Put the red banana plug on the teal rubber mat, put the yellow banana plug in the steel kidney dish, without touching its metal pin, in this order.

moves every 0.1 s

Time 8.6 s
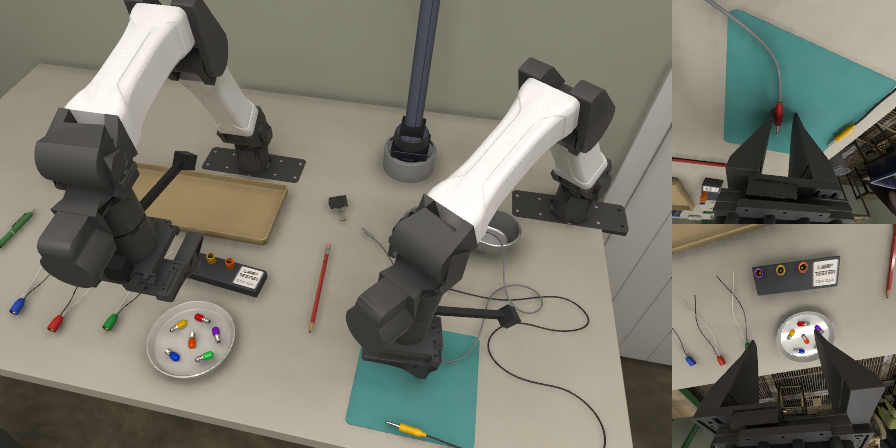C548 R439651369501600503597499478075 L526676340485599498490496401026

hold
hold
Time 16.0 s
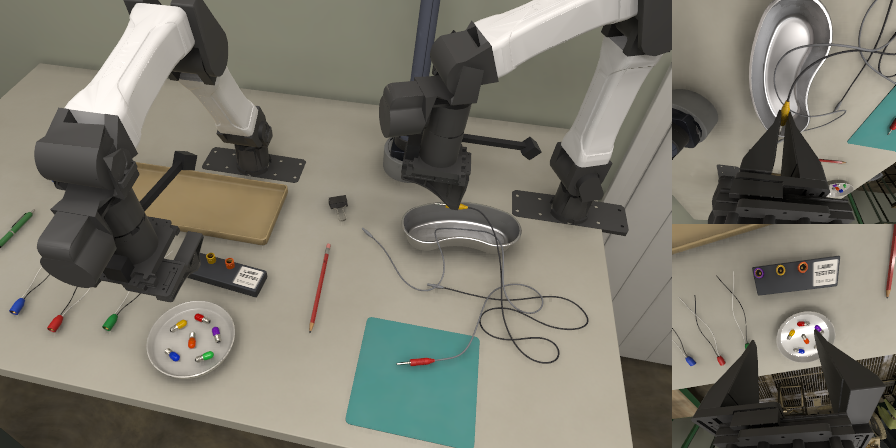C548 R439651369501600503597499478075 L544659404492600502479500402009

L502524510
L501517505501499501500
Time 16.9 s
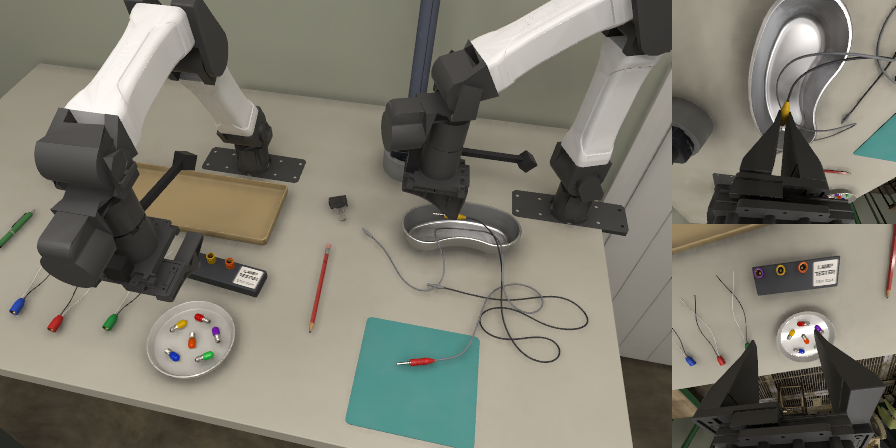C548 R439651369501600503597499478075 L545665405491600502480500402009

L512516496501500501500
L514521495501501501500
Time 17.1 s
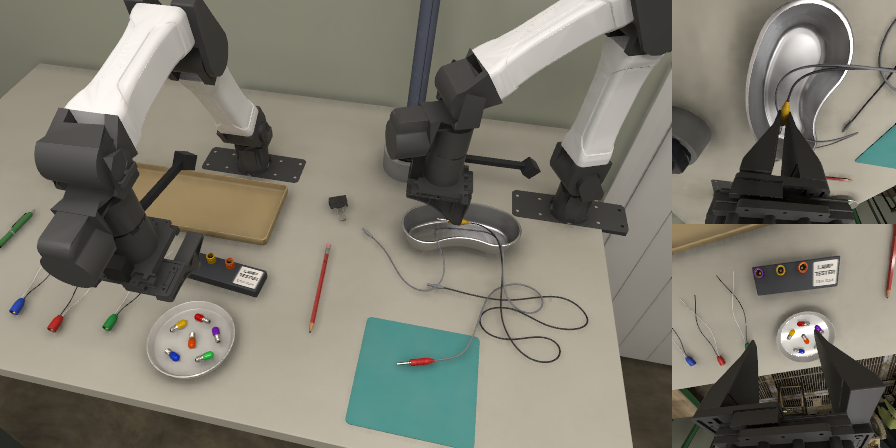C548 R439651369501600503597499478075 L548669404492600503480501402009

L510522495501501503500
L505519497
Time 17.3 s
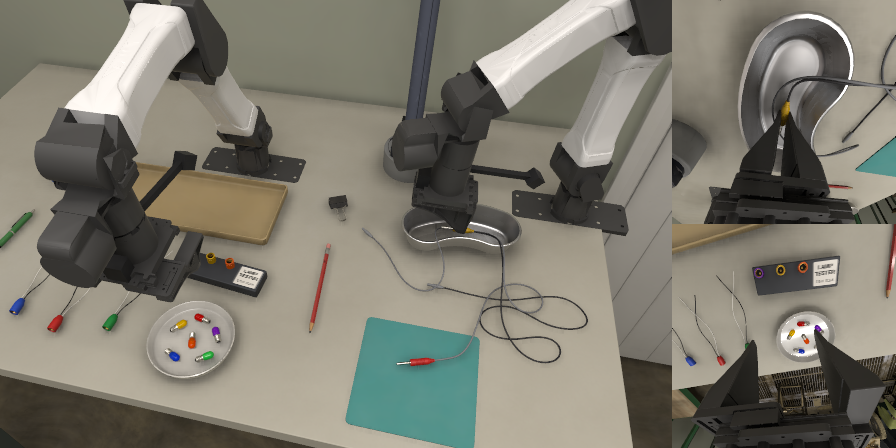C548 R439651369501600503597499478075 L549672404491600503479501402009

L502515498501501502500
L500509499
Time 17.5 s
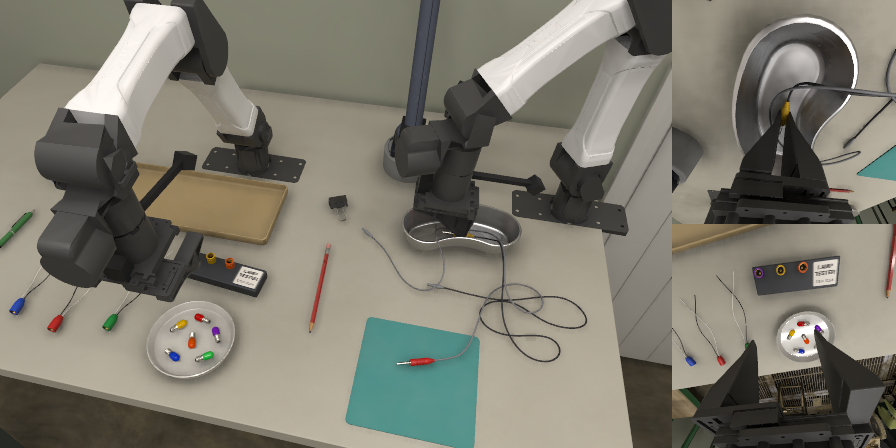C548 R439651369501600503597499478075 L549675403490599503479501402009

L500507500
hold
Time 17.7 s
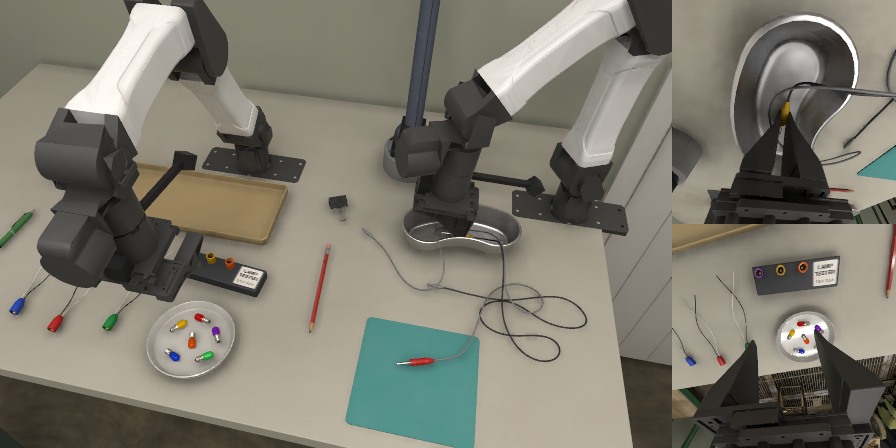C548 R439651369501600503597499478075 L549676403490599503479501402009

hold
L501505501501501500512
L501503501
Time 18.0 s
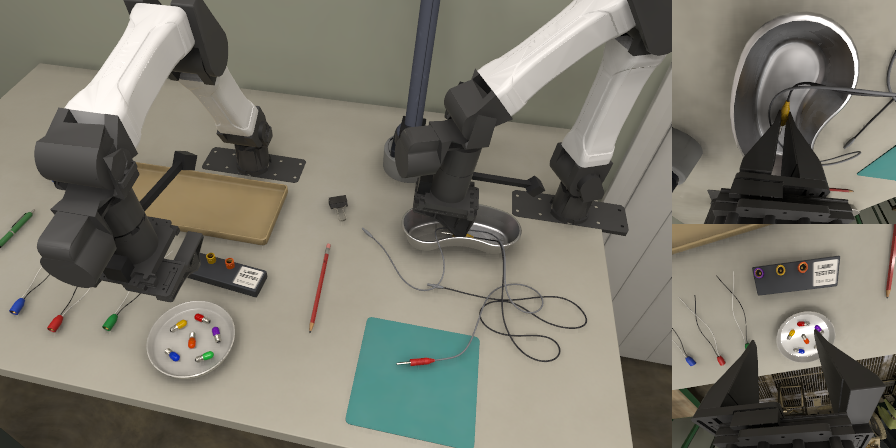C548 R439651369501600503597499478075 L549676403490599503479501402009

L502497500
L502488500
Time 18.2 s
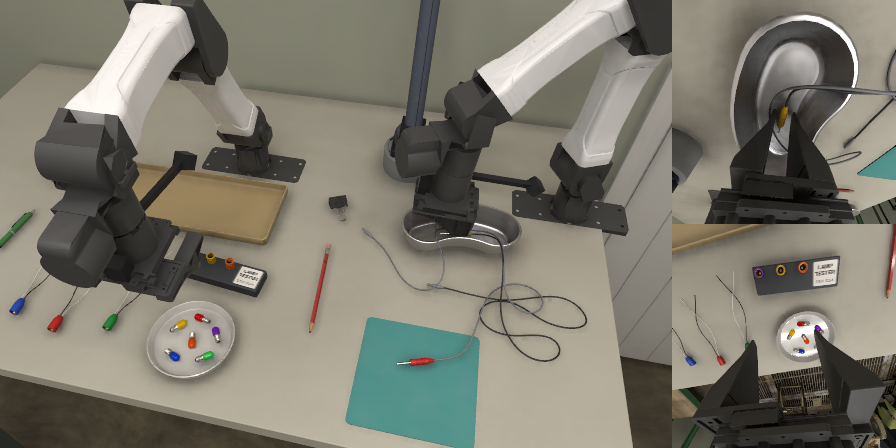C548 R439651369501600503597499478075 L549675403490599503478501402021

L501473500
L497459499500500502540
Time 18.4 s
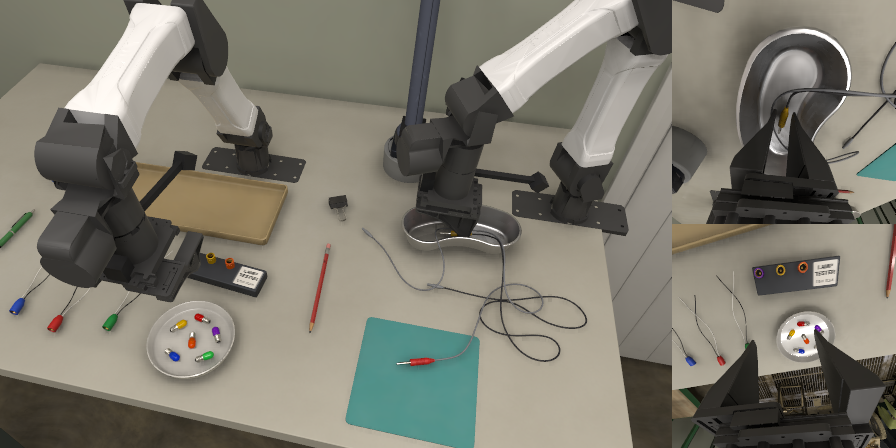C548 R439651369501600503597499478075 L551672403492600504478502402021

L494451494500500503540
L495451488500500502533
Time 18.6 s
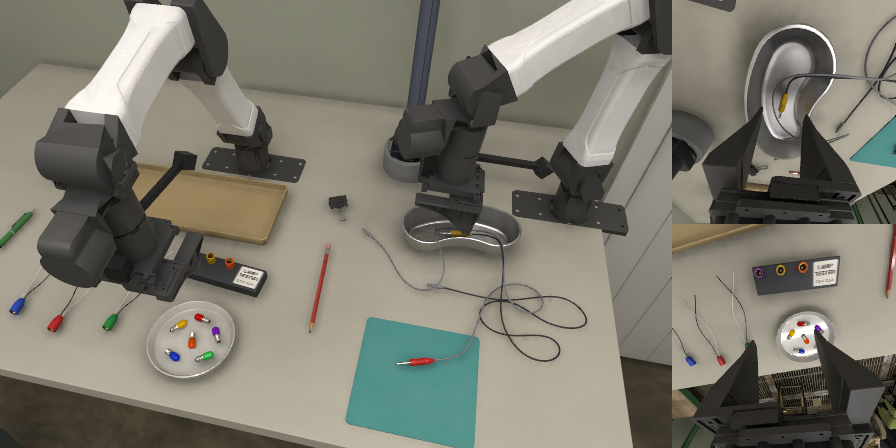C548 R439651369501600503597499478075 L550664402491600503478501402061

L495458480
L494469475
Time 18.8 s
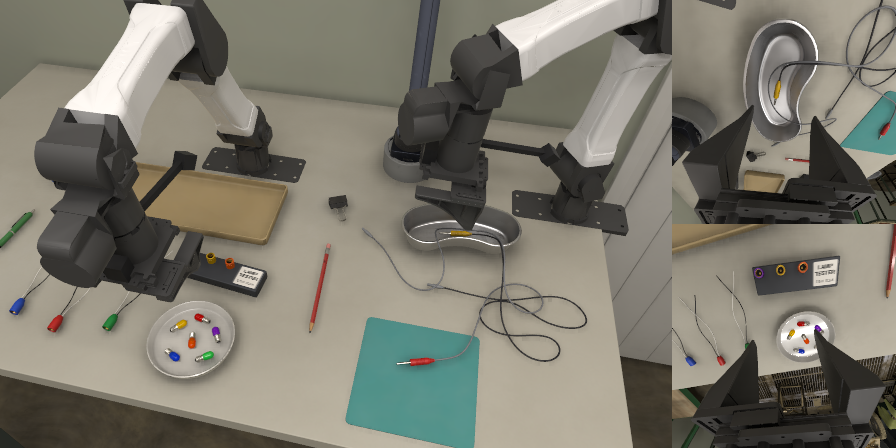C548 R439651369501600503597499478075 L549655399490599503478500402075

L494481475
L495489480501500500500
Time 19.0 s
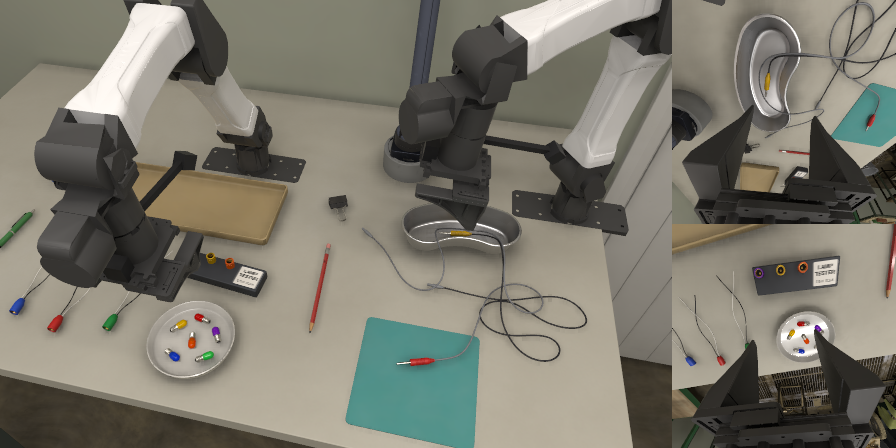C548 R439651369501600503597499478075 L548651394489599502478500402075

L497494488
L498497495
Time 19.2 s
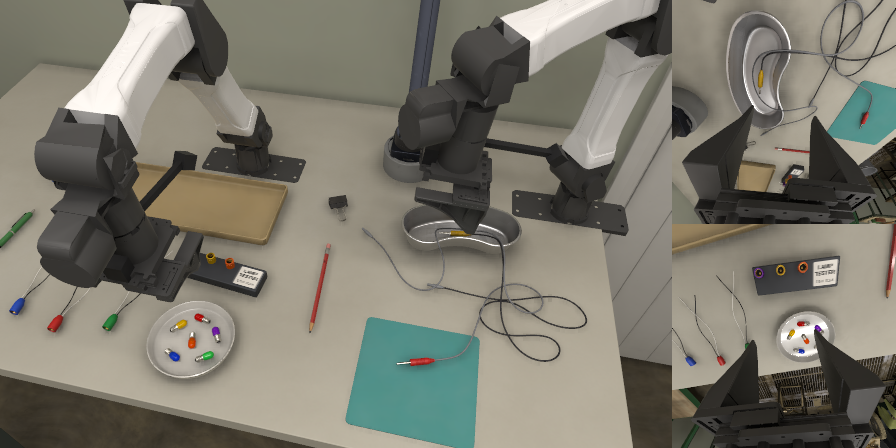C548 R439651369501600503597499478075 L547650392489599503479500402075

hold
hold
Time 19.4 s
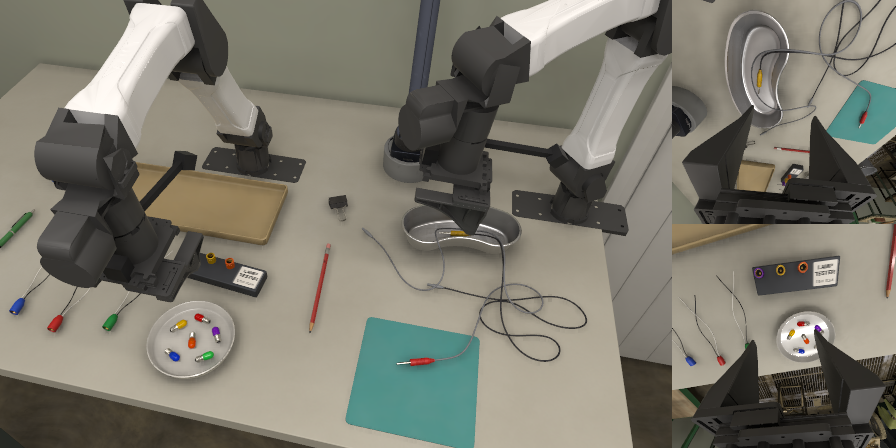C548 R439651369501600503597499478075 L547650391489599502479500402075

hold
hold
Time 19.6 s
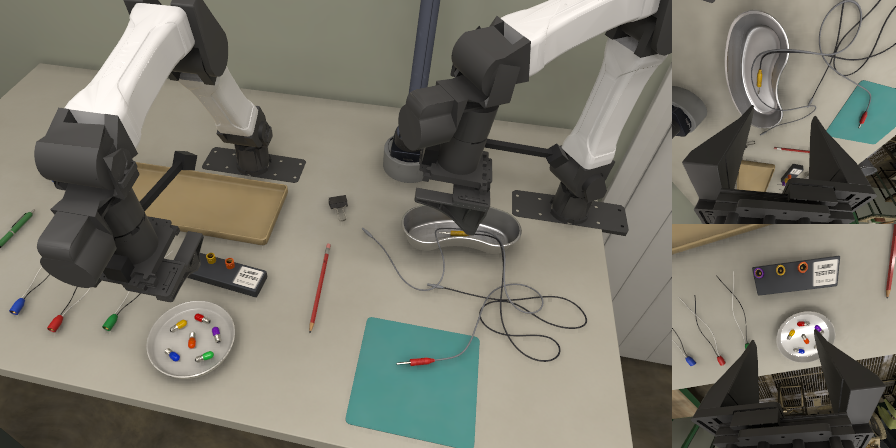C548 R439651369501600503597499478075 L547650391489599502479500402075

hold
hold
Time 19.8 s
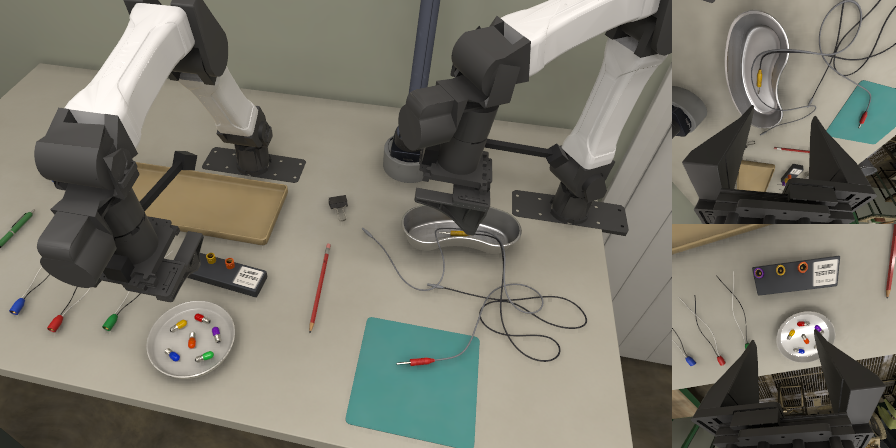C548 R439651369501600503597499478075 L547650391489599502479500402075

hold
hold
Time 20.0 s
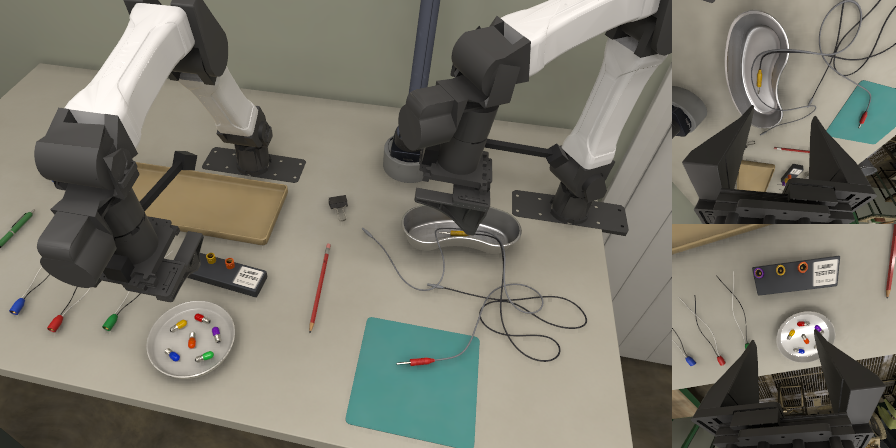C548 R439651369501600503597499478075 L547650391489599502479500402075

hold
hold
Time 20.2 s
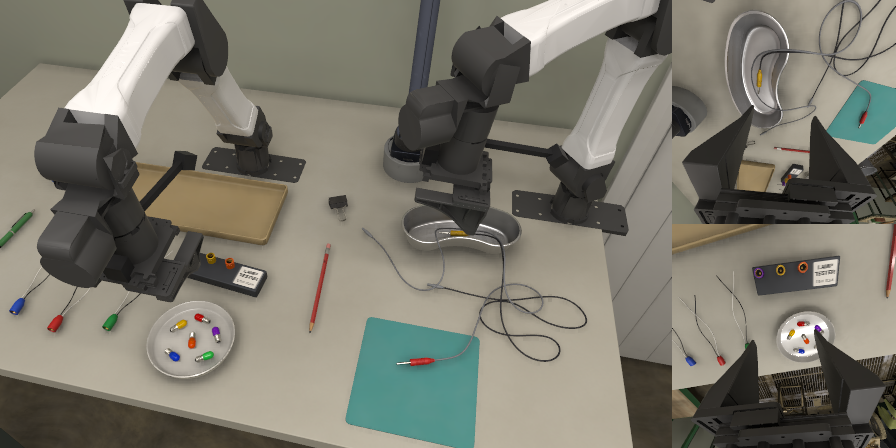C548 R439651369501600503597499478075 L547650391489599502479500402075

hold
hold
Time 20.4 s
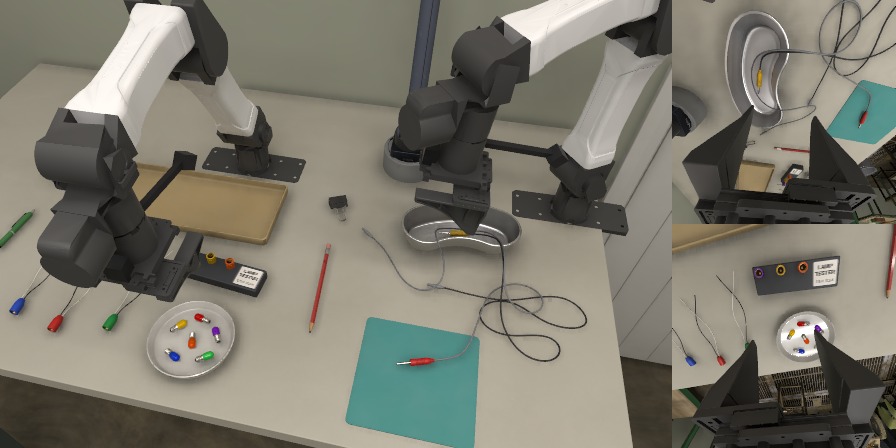C548 R439651369501600503597499478075 L547650391489599502479500402075

hold
hold
